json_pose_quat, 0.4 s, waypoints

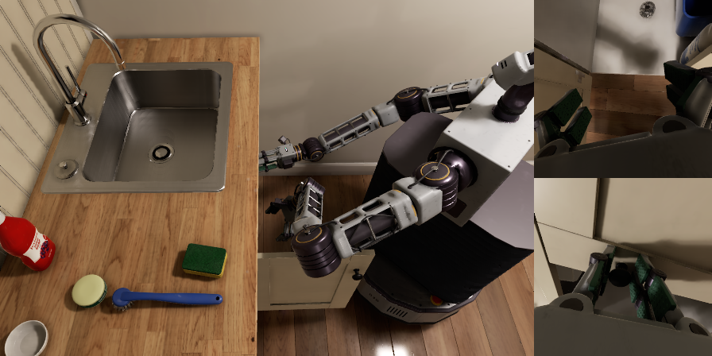R 619 359 603, 48 88 0, 0 0 -100, 33. L 427 454 467, 26 51 -82, 90 -45 0, 112. Camera -31 941 1792, 40 -39 -83, -71 -70 -1
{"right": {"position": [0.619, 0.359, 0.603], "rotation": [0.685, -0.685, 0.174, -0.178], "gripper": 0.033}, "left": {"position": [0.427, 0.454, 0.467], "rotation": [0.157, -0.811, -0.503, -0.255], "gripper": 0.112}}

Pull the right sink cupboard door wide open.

{"right": {"position": [0.612, 0.351, 0.600], "rotation": [0.685, -0.686, 0.172, -0.174], "gripper": 0.000}, "left": {"position": [0.427, 0.454, 0.466], "rotation": [0.156, -0.810, -0.504, -0.254]}}
